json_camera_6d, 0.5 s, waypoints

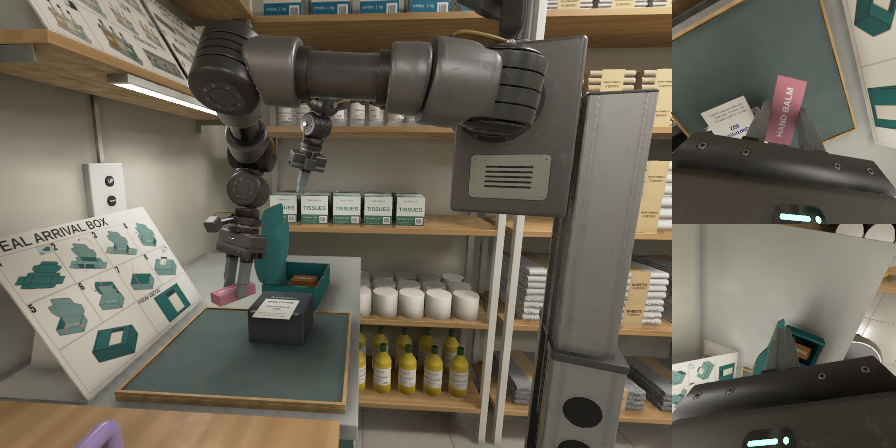R -116 -114 1151, -27 89 37, 91 10 41, 0. L -210 136 734, -15 99 1, -75 -12 65, 34. Base. Camera 396, 1 -98 -18
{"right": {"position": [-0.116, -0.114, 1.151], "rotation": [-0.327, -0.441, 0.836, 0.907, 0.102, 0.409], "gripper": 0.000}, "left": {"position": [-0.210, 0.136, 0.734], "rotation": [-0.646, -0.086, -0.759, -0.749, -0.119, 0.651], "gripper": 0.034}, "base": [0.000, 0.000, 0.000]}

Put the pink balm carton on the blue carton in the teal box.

{"right": {"position": [-0.115, -0.115, 1.151], "rotation": [-0.327, -0.441, 0.836, 0.907, 0.104, 0.409], "gripper": 0.000}, "left": {"position": [-0.125, 0.118, 0.842], "rotation": [-0.919, -0.149, -0.364, -0.337, -0.178, 0.924], "gripper": 0.028}, "base": [0.000, 0.000, 0.000]}
